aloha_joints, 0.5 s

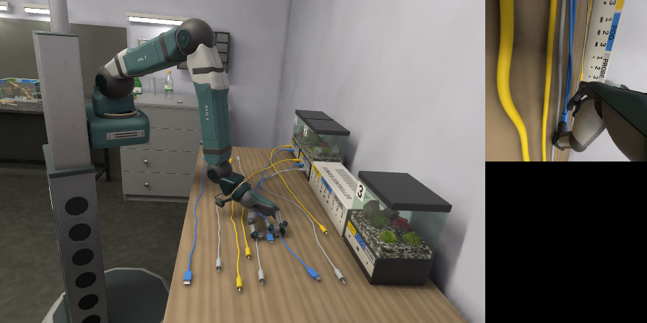R joints 62 58 112 -51 -64, 314 -535 3, -22 -75 -62, 96 -28 0, 16, tips 17 25 106, 17 69 108, 7 44 74. Torso joints 659. Base. Camera -175 -1076 491, 53 77 -35, 84 -54 8
[1.087, 1.021, 1.959, -0.889, -1.126, 0.17, 0.017, 0.025, 0.106, 0.017, 0.069, 0.108, 0.007, 0.044, 0.074, 0.659, 0.000, 0.000, 0.000]

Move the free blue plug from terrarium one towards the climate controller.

[1.086, 1.027, 1.954, -0.887, -1.125, 0.09, 0.018, 0.030, 0.106, 0.018, 0.062, 0.108, 0.007, 0.044, 0.074, 0.659, 0.000, 0.000, 0.000]
